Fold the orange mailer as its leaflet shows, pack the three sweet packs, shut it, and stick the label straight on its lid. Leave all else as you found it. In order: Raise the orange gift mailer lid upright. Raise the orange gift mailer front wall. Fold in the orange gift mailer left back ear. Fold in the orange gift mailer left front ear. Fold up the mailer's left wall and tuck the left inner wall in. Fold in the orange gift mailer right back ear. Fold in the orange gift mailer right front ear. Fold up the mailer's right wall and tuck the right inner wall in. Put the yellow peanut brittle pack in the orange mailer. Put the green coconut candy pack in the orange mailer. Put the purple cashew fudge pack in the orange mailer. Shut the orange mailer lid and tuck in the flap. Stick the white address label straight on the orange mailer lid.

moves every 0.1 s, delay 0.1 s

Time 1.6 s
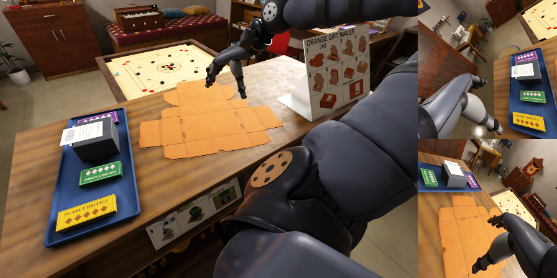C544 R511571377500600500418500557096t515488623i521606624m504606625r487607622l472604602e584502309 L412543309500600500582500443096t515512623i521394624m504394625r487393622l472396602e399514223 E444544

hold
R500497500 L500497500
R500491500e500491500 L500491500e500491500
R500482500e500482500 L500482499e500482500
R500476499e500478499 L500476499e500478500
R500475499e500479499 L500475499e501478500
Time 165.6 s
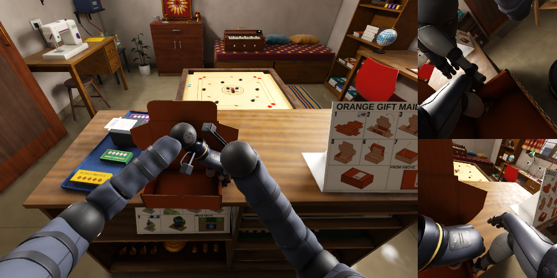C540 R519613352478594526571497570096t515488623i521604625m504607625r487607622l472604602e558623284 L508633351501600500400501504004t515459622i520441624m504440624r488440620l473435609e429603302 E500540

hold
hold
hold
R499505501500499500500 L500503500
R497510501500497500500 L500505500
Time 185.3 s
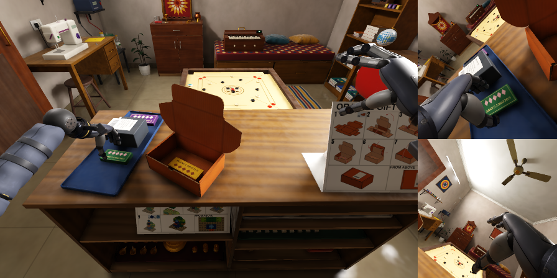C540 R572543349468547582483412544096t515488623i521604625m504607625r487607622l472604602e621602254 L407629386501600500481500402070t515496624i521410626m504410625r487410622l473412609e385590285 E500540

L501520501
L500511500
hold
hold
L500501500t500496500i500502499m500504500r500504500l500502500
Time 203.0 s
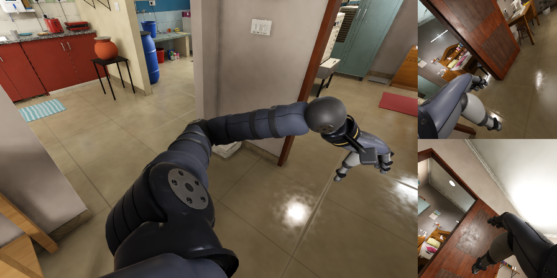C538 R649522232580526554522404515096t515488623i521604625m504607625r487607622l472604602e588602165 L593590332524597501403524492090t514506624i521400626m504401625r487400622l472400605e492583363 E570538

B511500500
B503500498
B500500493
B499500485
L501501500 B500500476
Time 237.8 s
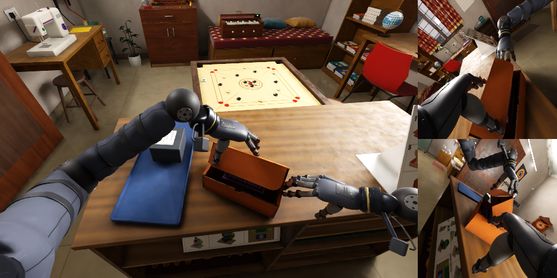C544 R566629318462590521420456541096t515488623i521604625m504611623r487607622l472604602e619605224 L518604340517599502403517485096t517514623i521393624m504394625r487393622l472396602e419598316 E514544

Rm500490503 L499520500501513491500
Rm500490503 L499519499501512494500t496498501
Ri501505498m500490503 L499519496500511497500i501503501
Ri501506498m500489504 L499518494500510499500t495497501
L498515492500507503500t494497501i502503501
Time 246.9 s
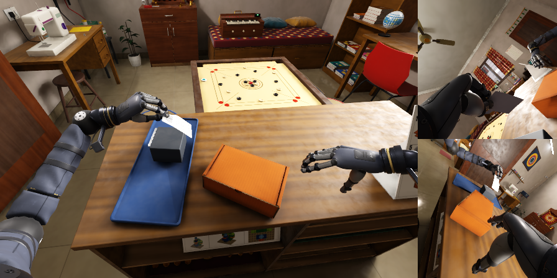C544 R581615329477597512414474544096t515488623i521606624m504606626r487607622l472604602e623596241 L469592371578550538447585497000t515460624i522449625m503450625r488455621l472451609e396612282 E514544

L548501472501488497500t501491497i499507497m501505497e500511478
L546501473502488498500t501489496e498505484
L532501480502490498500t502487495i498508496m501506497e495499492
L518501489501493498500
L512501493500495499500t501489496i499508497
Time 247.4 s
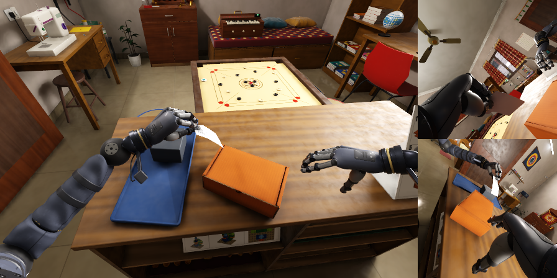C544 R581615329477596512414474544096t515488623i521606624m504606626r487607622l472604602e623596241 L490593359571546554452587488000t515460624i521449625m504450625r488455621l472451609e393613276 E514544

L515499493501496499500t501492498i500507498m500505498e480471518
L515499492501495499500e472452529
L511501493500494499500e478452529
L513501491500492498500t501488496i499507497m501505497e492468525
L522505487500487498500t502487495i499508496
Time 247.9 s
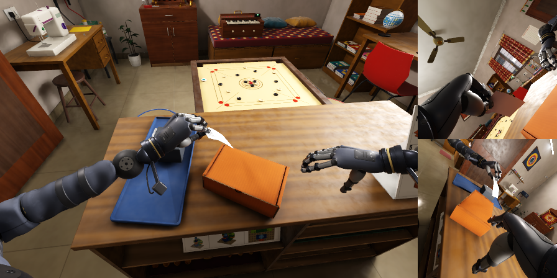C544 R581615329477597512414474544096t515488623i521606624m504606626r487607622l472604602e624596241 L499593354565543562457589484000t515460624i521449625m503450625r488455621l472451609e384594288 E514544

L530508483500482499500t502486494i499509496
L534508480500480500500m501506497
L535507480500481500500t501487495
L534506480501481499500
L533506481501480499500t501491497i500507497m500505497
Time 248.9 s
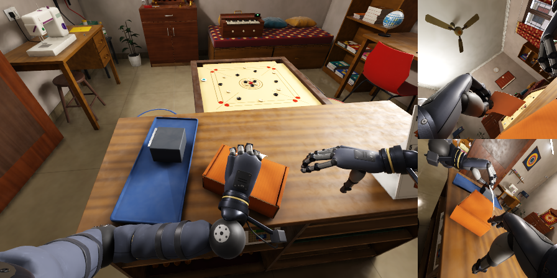C544 R581615329477597512414474544096t515488623i521606624m504606626r487607622l472604602e623596241 L530599336515541590479590463000t515461624i521449625m504451625r488455621l472451609e442628287 E514544

L502500499500498500500
L499500501
hold
L500502500502502502500t500492497
L500508500505505506500
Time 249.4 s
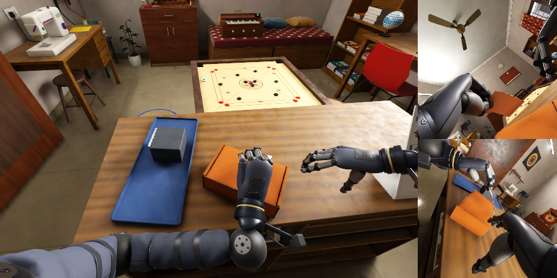C544 R581615329477596512414474544096t515488623i521606624m504606626r487607622l472604602e623596241 L532600335512540591479591463000t515460624i520449625m504450625r488455621l472451609e443628287 E514544

L500511500505507508500
L500507500503504505500
hold
hold
L500500500
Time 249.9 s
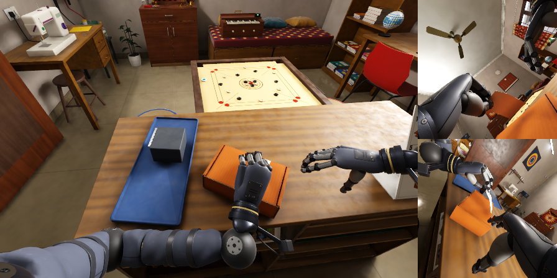C544 R581615329477597512414474544096t515488623i521606624m504606626r487607622l472604602e623596241 L532602335514536592471591469000t515461624i520449625m504450625r488455621l472451609e439627288 E514544

L499503499
L498510497500499499500
R494500502500500499500 L497515495
R479500509 L497516493
R464501516499500498500 L496517493e495502495
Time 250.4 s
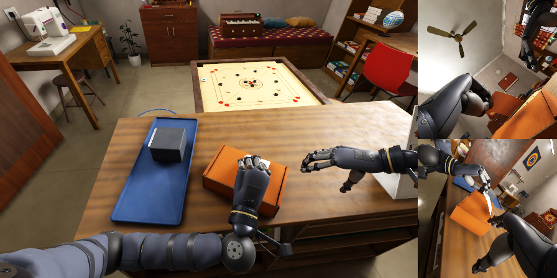C544 R577615331477597512414474544096t515488623i521606624m504606626r487607622l472604602e622597243 L531608333514536592472591469000t515461624i520449625m504450625r488455621l472451609e437628286 E514544

R454501520499500498500 L495517493e495501496
R452501520499500498500 L495517493e495502494
R454503518499500498500 L496518493e495502493
R463508514500500498500 L498515494e497502495
R479518507 L499507497e499501498
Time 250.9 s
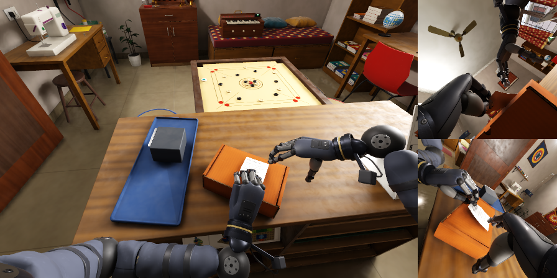C544 R555616340481598509413479545096t515488623i521606624m504606626r487607622l472604602e612601259 L529616330514536592472591469000t515461624i520449625m504450625r488455621l472451609e434629283 E514544

R493523502
R499521500
R499512498
R497498494
R495493490m500498500
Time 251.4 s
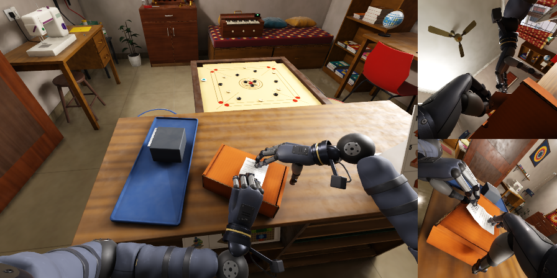C544 R551624341481598510413478545096t515488623i521606624m504608625r487607622l472604602e611604257 L529617329514536592472591469000t515461624i520449625m504450625r488455621l472451609e434629283 E514544

R493495486
R494501485 L500500500498499501500
R496507490 L501502501493500503500
R498511497 L501503502491500504500
R499514499 L501501501495500503500
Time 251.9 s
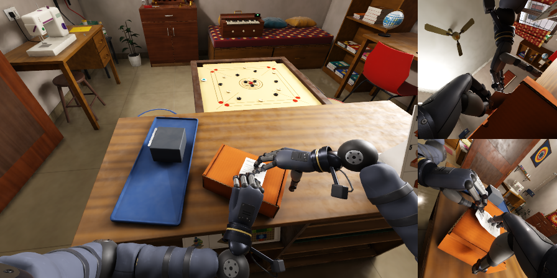C544 R549625335481598511413478545096t515488623i521606624m504607625r487607622l472604602e612605254 L529618330512544589469587462000t514461624i520449625m504450625r487454621l472451609e435630282 E514544

R500515499 Lt500491497
R500514499 L500500501t500489496m501505497
Rm500497502 Lt500486495i500506497r501502499
Rm500496503 Lt501485495i500507497
Rm501495503 Lr501503499
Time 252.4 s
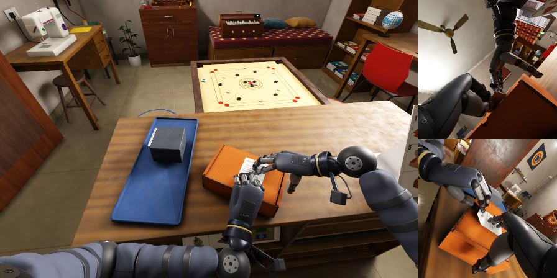C544 R549626335478597513414475544096t515488623i521607624m504610623r487607622l472604602e612606252 L529619330511544589467586461000t514462624i521450625m504451625r488454621l472451609e435630283 E514544

Ri499498501m501494504 Lm500505497
Rm501492504 L500499500t500490497i500505498m500503498r500502499
Ri499497501m501490504 L501497501t500498499i500501499m500501499r500500499
Rm500489503 L501496502t500501500i500499500m500499500r500499500l500499500
R499511500i500498501m500488503 L501495503t500502500i500497500m500498500r500497500l500497500
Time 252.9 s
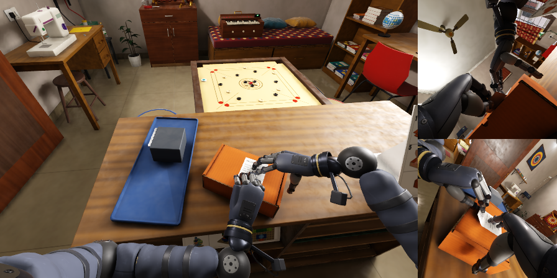C544 R549626335478597513414474544096t515488623i521606624m504611625r487607622l472604602e612606252 L529618330511544589468586461000t514463625i521450625m504451624r488454621l472451609e435630283 E514544

Rm501487503 L501495503t500502499i500496500m500496500r500496500l500496500
Rm501487503 L501497502t500503499i500495500m500495500r500495500l500495500
Rm501486503 Lt500507499i500490501m500488501r500485501l500486500
Lt500506499i500491501r500487501l500488500
Rm501485503 L499500499499500500500r500491500
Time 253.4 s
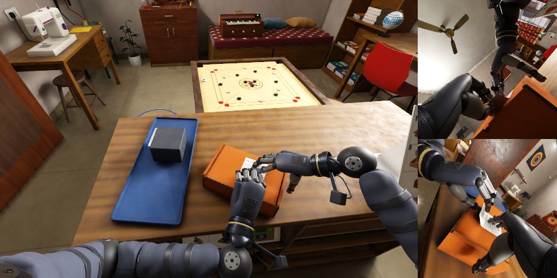C544 R548626336478597513414474544096t515488623i521605624m504610625r487607622l472604602e612606252 L530616331512544589468586461019t515473624i521439625m504439625r488439622l472437609e436629283 E514544

Rm501484503 L497500495t500502500r500497500l500497500
Ri500499500 L495500490t499499500i500499500
Rm500483503 L493499486t498497499r500499500
Rm499483503 L492499484t498495499
Ri499500500m497482503 L493499484t497495499
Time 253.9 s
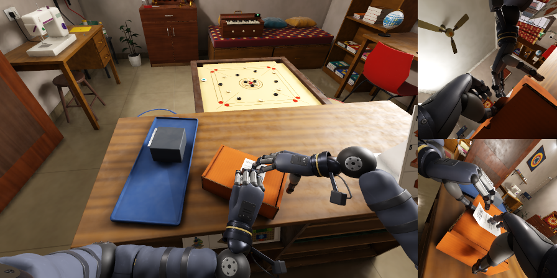C544 R548626335477596513414474543096t515488623i521605624m508609624r487607622l472604602e612606252 L528617327512545589468586461025t517477625i521437625m504437625r488436622l472434609e433630281 E514544

Rm497482503 L494498485t496494498
Rm495481503 L496498489
Lt497496499
Rm495480503 Lt500499501
Rm495479503 Lt501500501
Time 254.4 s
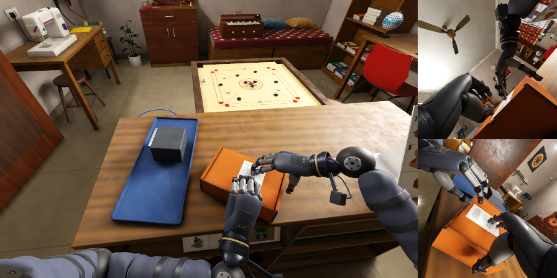C544 R548626335478597513413474543096t515488623i520606624m508609624r487607622l472604602e612606253 L526616323512545589468586461018t514470623i521437625m504437625r488436622l472434609e433631279 E514544

hold
Ri501500500m494478503
Ri501499500m494478503 L501502503
Ri501498500m494478503 L502502504
Ri500500501
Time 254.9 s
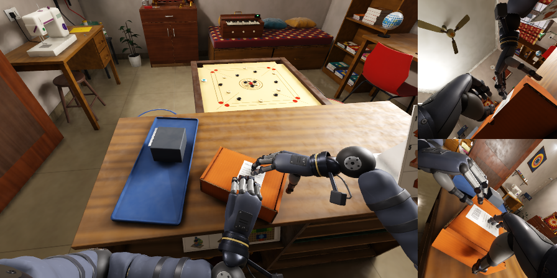C544 R548625335477597513413474542096t515488623i521605624m505607625r487607622l472604602e612606253 L526616323512545589468586461018t515470624i521437625m504437625r488436622l472434609e433631279 E514544

Ri500501500
hold
Ri500501500
hold
Rm499480502
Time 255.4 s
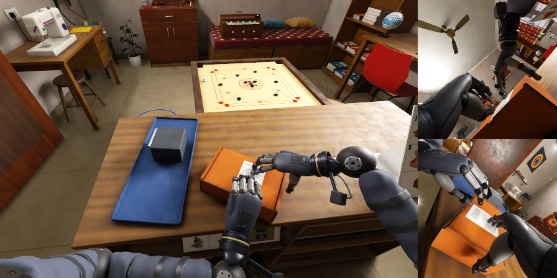C544 R548625335477596514413474543096t515488623i521606624m501606625r487607622l472604602e612606253 L526616323512545589468586461018t515470624i521437625m504437625r488436622l472434609e433631279 E514544

hold
hold
Rm500482503
Rm501482503
Rm501483503
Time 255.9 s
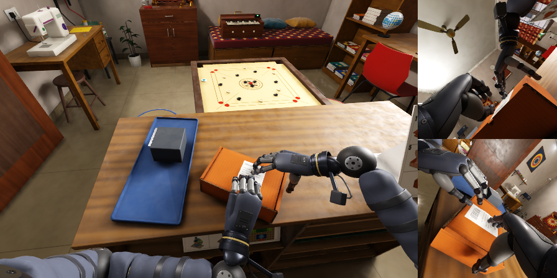C544 R548625336477596514414474543096t515488623i521606624m501605625r487607622l472604602e612606252 L526616323512545589468586461018t515470624i521437625m504437625r488436622l472434609e433631279 E514544

Rm502483503
L500501502
Rm502483503 Le500498504
hold
Rm502484503
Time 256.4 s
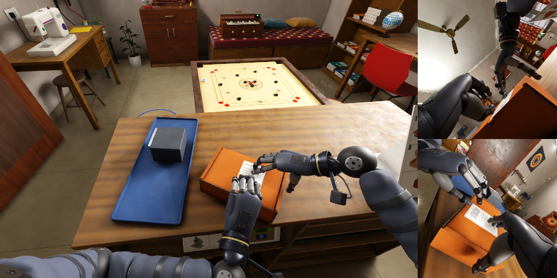C544 R548625336478596514414474544096t515488623i521606624m502605625r487607622l472604602e612606252 L526616323512545589468586461019t515470624i521437625m504437625r488436622l472434609e432630280 E514544

Rm502484503
Rm502484503
Rm502484503
L499503498498501499500
Rm502484503 L495507489493502497500
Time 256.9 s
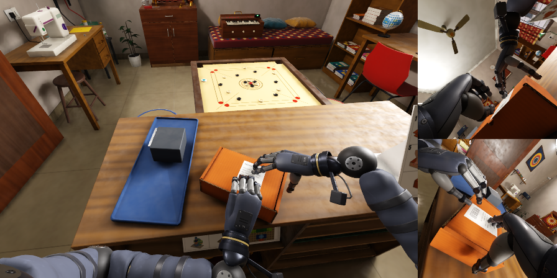C544 R548625336478596514414474544096t515488623i521606624m503606626r487607622l472604602e612606252 L526617323512546588468586460019t515470624i521437625m504437625r488436622l472434609e432630280 E514544

R501509500 L492512481489503495500
R502500503 L492514478487504494500
R503495507 L493519482488504496500
R505495510m501487501 L496525491493502498500
R505500509m500494500 L501524499
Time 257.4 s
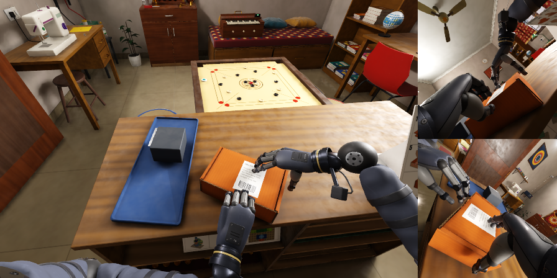C544 R549623338480597511413477544096t515488623i521606624m506594628r487607622l472604602e612604255 L522627312521560577472579446018t515470624i521437625m504437625r488436622l472434609e425631272 E514544

R503508506m499499499 L504516505499500499500
R500511499m499503499 L504508507
R497511491m498505499 L502504506
R493509485m498507500 Li500499500
R490508481m499506500e505500490 Lm500499500
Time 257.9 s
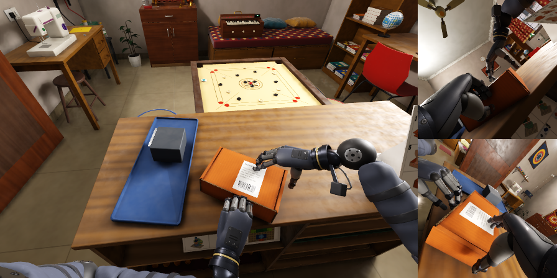C544 R548624336480597512414477545096t515488623i521606624m503601625r487607622l472604602e612605254 L523631314522560577473579445017t515470624i521438625m504437625r488436622l472434609e425631272 E514544

R490506481m501503501
R490505481m502501501
R490504481 Li500498501
R491504482 Li500497501m500498501
R491503482
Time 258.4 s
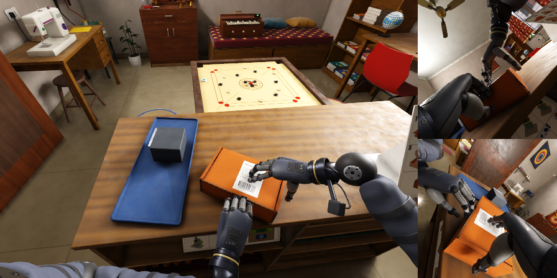C544 R544625326481597511413478545096t515488623i521606624m503609625r487607622l472604602e614606248 L524631314522560577473579446018t515470624i521438625m504437625r488436622l472434609e425631272 E514544

R491503482m502496501
R494497486m502495501 L498496500500500501500t500503500i500493501m500495501r500497500l500496500
R498486493 L494486494501500500500m500494501e497499501
R505477496499501499500m500498500 L492473492504500498500t500507500i500488500m500492500r500493500l500493500e496499502
R516475493499503499500m499501499 L493462497507500497500t501510500i500490499m500492499r500491500l500491500e498498505
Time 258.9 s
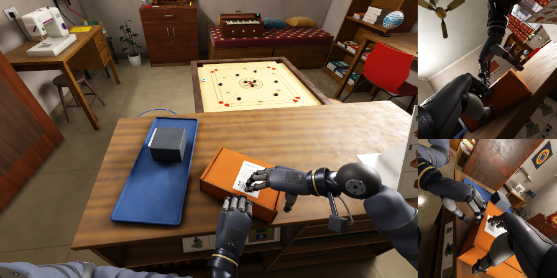C544 R541621319481598510413479545096t515488623i521606624m505604626r487607622l472604602e616604245 L522627312522559577473580447027t514473624i521431626m504431626r488433622l472431609e424631272 E514544

R527478487499505499500m499502499 L495461501507500497500t501506500i500497499m500496499r500494500l500495500e501498507
R536480484499507500500 L497467503506500497500t500509500i500494500m500492500r500491500l500492500e502498508
R540482483499508500500m500501500 L498478503504500497500m500494500l500493500
R540483483499508499500 L499490502i500496500
R539483482499507499500 L499498500501500500500
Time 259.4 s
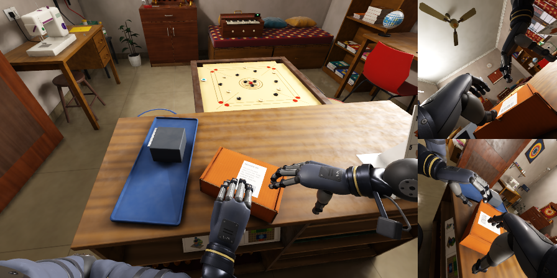C544 R558610312484598511419480555096t515488623i521606624m504606625r487607622l472604602e628591230 L520610313525550583477586455050t515485624i521420625m504420625r488420622l472418610e424630275 E514544

R540483482499507499500
R537484483499507499500
R530487487500506499500
R520492492500504499500
R508497497
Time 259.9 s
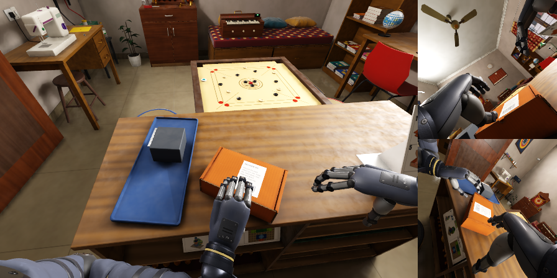C544 R577601303487598512426482565096t515488623i521606624m504606625r487607622l472604602e635570212 L520610313525549583477587456051t515486624i521420625m504420625r488419622l472417609e424630275 E514544

R502499499
R500500500
hold
hold
hold
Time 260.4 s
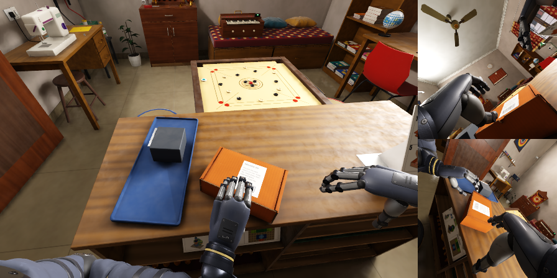C544 R578601303487598512427482566096t515488623i521606624m504606625r487607622l472604602e635569211 L520610313525549583477587456051t515486624i521420625m504420625r488419622l472417609e424630275 E514544

hold
L500499499
L499499498
hold
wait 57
R500497500e500497500 L500497500e501497500
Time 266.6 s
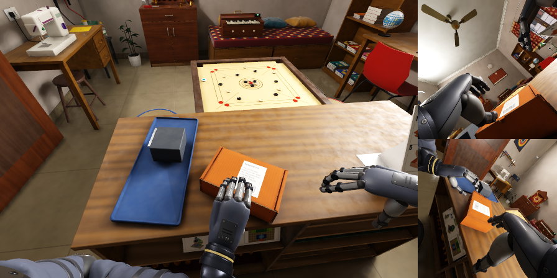C544 R578601303487598512427482566096t515488623i521606624m504606625r487607622l472604602e635569211 L519610313525549583477587456051t515486624i521420625m504420625r488419622l472417609e424630275 E514544

R500490500e500490500 L500490500e501490500
R500482500e500483500 L500482500e501483500
R500476500e500479501 L500476500e502480500
R500474500e500479501 L500474500e503480501
R500478500e500480500 L500478500e501480500
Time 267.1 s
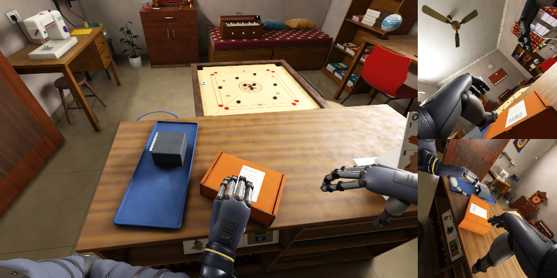C544 R579599303487598512427482566096t515488623i521606624m504606625r487607622l472604602e635569211 L520608313525549583477587456051t515486624i521420625m504420625r488419622l472417609e425631275 E514544

R500481500e500480500 L500480500e500480500
R499482500e500481500 L500481500e500480500
R499482500e500481500 L499482500e499480500
R500487500e500482499 L499487500e498480499
L500495500e498488499
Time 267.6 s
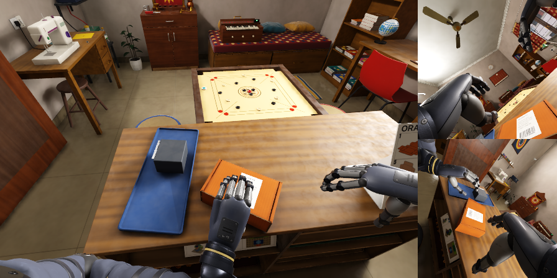C544 R578600303487598512427482566096t515488623i521606624m504606625r487607622l472604602e635569211 L519609313525549583477587455051t515486624i521420625m504420625r488419622l472417609e425630275 E514544

R500499500 Le500497500
hold
hold
hold
hold
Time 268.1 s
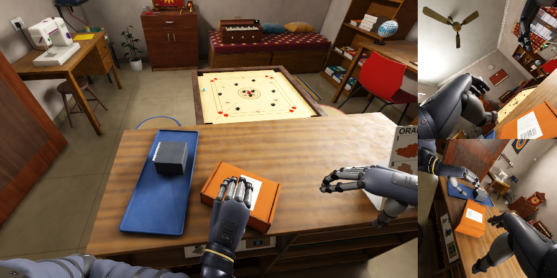C544 R578601303487598512427482566096t515488623i521606624m504606625r487607622l472604602e635569211 L519610313525549583477587456051t515486624i521420625m504420625r488419622l472417609e424630275 E514544

hold
hold
R500500500
hold
hold
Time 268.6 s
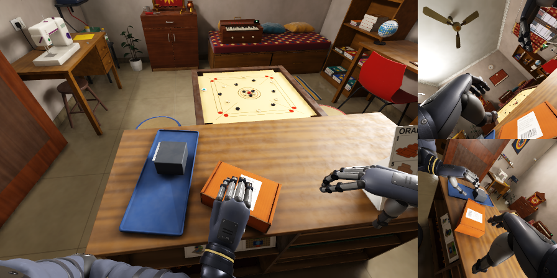C544 R578601303487598512427482566096t515488623i521606624m504606625r487607622l472604602e635569211 L519610313525549583477587456051t515486624i521420625m504420625r488419622l472417609e424630275 E514544

hold
hold
hold
hold
hold
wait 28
done
